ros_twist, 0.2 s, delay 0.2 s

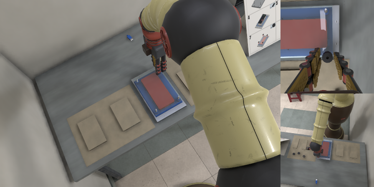R 553 -440 68, 0 0 -100, 89 -45 -1, 32. Base. Camera 236 -27 900, 33 -29 -90, -82 -55 -13

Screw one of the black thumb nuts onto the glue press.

twist: {linear: {x: 0.002, y: -0.001, z: 0.000}, angular: {x: 0.01, y: 0.00, z: 0.99}}
gripper: {position: 0.017}
cmd_vel: {linear: {x: 0.000, y: 0.000}, angular: {z: 0.00}}
